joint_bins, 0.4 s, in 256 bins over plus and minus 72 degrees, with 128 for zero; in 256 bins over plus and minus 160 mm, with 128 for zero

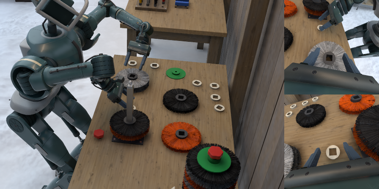R joints 110 -10 -124 122 -135 77 135, 370 67 792, 72 17 -67, 23 -97 1, 74. L joints 116 97 -121 120 -48 73 -78, 304 277 862, -7 -74 -67, -100 8 1, 74. Torso joints 262. Base. Camera 849 -1239 1932, -24 75 -62, 94 33 3

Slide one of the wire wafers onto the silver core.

119 127 126 124 123 133 128 83 128 128 128 128 128 128 128 172 129 128 128 128
